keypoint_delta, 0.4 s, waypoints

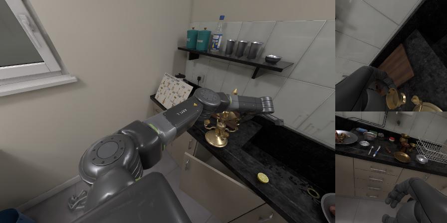R 485 445 -642, -10 94 32, 96 0 29, 19, tips 15 30 124, 23 64 125, 7 64 125, -10 40 66, -22 39 59. L 451 475 518, -26 94 23, -66 0 -75, 34, tips 15 -22 125, 24 -71 126, 6 -72 125, -10 -43 56, -22 -42 51. Base. Head 57 38. Camera 666, 0 62 79, 100 0 0

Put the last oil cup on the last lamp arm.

R501500500499501499499501499t499500500i500499500m500500499r500500500l500499499 L498511495508499510489499489t500491498i499505499m500504499r501501501l500500500 B500499501 E498500
